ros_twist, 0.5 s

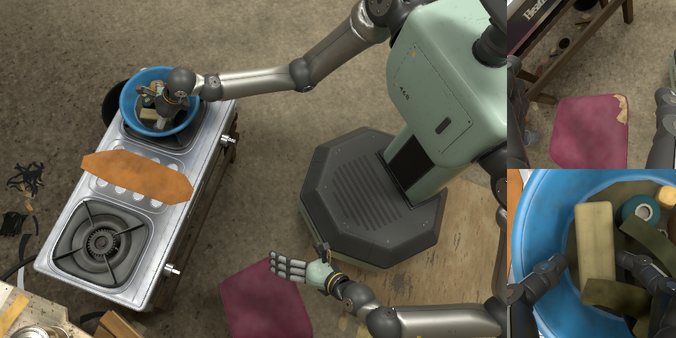R 647 -425 574, 36 -23 -90, -51 -86 1, 46, tips 0 -33 145, 23 102 130, 0 30 146, -23 102 130. L 454 120 559, 24 -72 -65, -93 3 -38, 126, tips 0 76 145, 23 -74 147, 0 -74 147, -23 -74 147. Camera 665 235 1703, -17 -32 -93, -91 42 2

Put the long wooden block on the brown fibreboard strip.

right_twist: {linear: {x: 0.000, y: -0.001, z: 0.000}, angular: {x: 0.00, y: 0.00, z: 0.00}}
right_gripper: {position: 0.016}
right_thumb: {thumb_x: 0.000, thumb_y: 0.033, thumb_z: -0.007}
right_index: {index_x: 0.000, index_y: -0.010, index_z: 0.008}
right_middle: {middle_x: 0.000, middle_y: -0.046, middle_z: -0.013}
right_ring: {ring_x: 0.000, ring_y: -0.010, ring_z: 0.008}
left_twist: {linear: {x: 0.000, y: 0.000, z: 0.000}, angular: {x: 0.00, y: 0.00, z: 0.00}}
left_gripper: {position: 0.126}
left_thumb: {thumb_x: 0.000, thumb_y: 0.000, thumb_z: 0.000}
left_index: {index_x: 0.000, index_y: 0.000, index_z: 0.000}
left_middle: {middle_x: 0.000, middle_y: 0.000, middle_z: 0.000}
left_ring: {ring_x: 0.000, ring_y: 0.000, ring_z: 0.000}
